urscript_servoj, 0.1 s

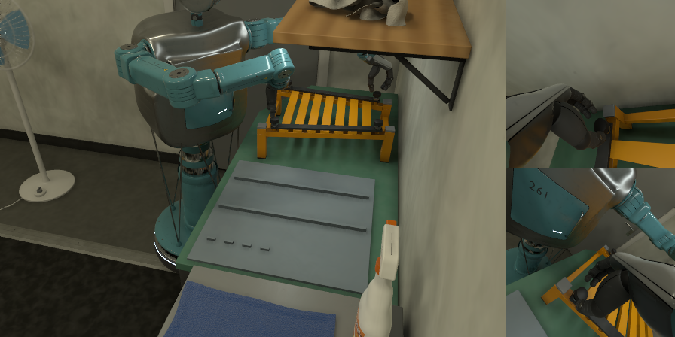R joints 103 0 -82 74 124 -86 -70, 401 91 192, 0 0 -100, -82 57 0, 38, tips 15 20 124, 24 73 125, 7 73 125. L joints 109 81 -92 108 56 -103 98, 459 533 175, 0 0 -100, -22 -97 0, 38, tips 15 -20 124, 24 -73 125, 7 -73 125. Torso joints 235. Base. Camera 1431 -701 852, -68 47 -57, 57 82 -1
servoj([1.7917, 0.0014, -1.4238, 1.2846, 2.1656, -1.4996, -1.2221]) # right
rq_move(155) # right
set_thumb([0.015, 0.020, 0.124]) # right
set_index([0.024, 0.073, 0.125]) # right
set_middle([0.007, 0.073, 0.125]) # right
servoj([1.9100, 1.4217, -1.6111, 1.8895, 0.9801, -1.7919, 1.7114]) # left
rq_move(155) # left
set_thumb([0.015, -0.020, 0.124]) # left
set_index([0.024, -0.073, 0.125]) # left
set_middle([0.007, -0.073, 0.125]) # left
set_torso([0.235])
set_base([0.000, 0.000, 0.0000])

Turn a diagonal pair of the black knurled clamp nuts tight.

servoj([1.8000, -0.0494, -1.4355, 1.2178, 2.1851, -1.5444, -1.3043]) # right
rq_move(153) # right
set_thumb([0.015, 0.020, 0.125]) # right
set_index([0.024, 0.074, 0.126]) # right
set_middle([0.006, 0.073, 0.126]) # right
servoj([1.9109, 1.4229, -1.6106, 1.8888, 0.9805, -1.7912, 1.7097]) # left
rq_move(154) # left
set_base([0.000, 0.000, 0.0001])
